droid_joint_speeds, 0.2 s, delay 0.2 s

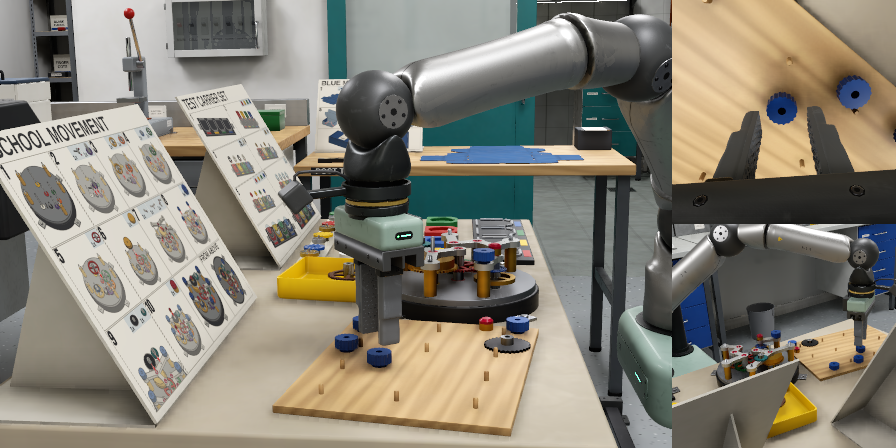R joints -64 47 -34 62 25 79 2, 478 470 49, 0 -1 -100, 52 -85 1, 34. Torso joints 384. Base. Camera 410 1383 337, 12 -97 -19, -99 -12 -2

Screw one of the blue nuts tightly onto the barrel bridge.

[-0.03, -0.01, -0.02, 0.02, -0.01, -0.03, 0.03, 0.69, 0.000, 0.000, 0.000, 0.00]
